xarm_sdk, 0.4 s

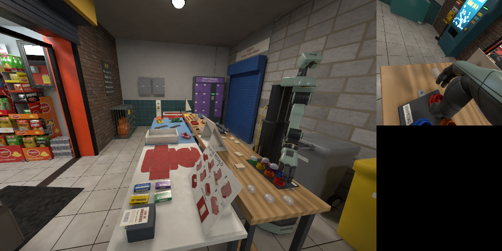R 504 -443 74, -1 1 -100, 66 -76 -1, 58, tips 19 18 149, 31 94 150, 8 95 150, -13 48 80. Base. Camera 1046 -1124 565, -95 14 -28, 14 99 2
arm.set_servo_cartesian([503.8, -442.9, 74.2, -179.4, 0.1, 40.9])
arm.set_gripper_position(427)
arm.move_thumb(19.3, 17.6, 148.7)
arm.move_index(30.8, 94.3, 150.3)
arm.move_middle(7.9, 94.9, 149.6)
arm.move_ring(-13.4, 48.3, 79.6)
base.move(0.0, 0.0, 0.0)

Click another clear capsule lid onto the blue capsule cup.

arm.set_servo_cartesian([570.5, -499.3, 74.1, -180.1, -0.3, 45.7])
arm.set_gripper_position(428)
arm.move_thumb(19.5, 17.2, 148.8)
arm.move_index(30.7, 93.9, 150.4)
arm.move_middle(7.9, 94.4, 149.5)
arm.move_ring(-13.4, 48.6, 79.1)
base.move(0.1, 0.0, 0.0)
